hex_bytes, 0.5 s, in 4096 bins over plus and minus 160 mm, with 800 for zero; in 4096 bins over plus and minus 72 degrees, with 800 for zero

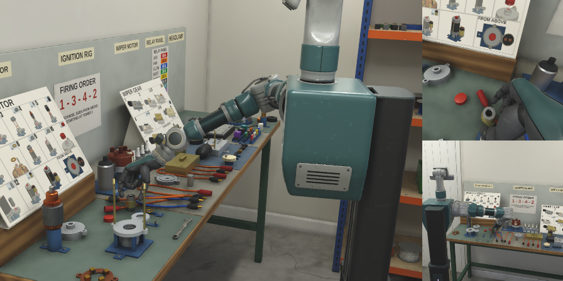R -224 606 1431, -16 87 -47, -95 -1 31, 29, tips 15 17 124, 15 77 125, 6 44 74, -10 40 66, -21 39 60. Base. Camera 656, 1 28 96, 100 -4 0

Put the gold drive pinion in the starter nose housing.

800800800800800800CE77FF85F8018077A6800800800800800800800800800800800800800
